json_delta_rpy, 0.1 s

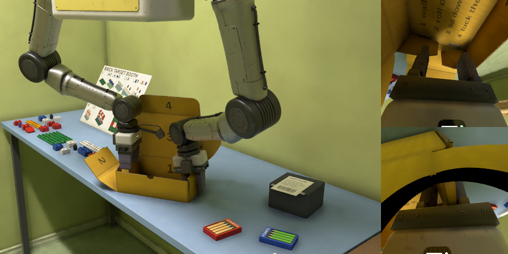R 247 -44 25, 5 -18 -98, 28 -94 19, 33. L 179 161 78, 0 0 -100, -92 -38 0, 57. Base. Camera -772 -730 556, 79 55 -27, 57 -82 1

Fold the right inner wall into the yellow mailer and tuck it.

{"right": {"position": {"x": 0.5, "y": -1.7, "z": 1.1}, "rotation": {"roll": -1.1, "pitch": -0.3, "yaw": 0.2}, "grip": 0.28}, "left": {"grip": 0.62}}
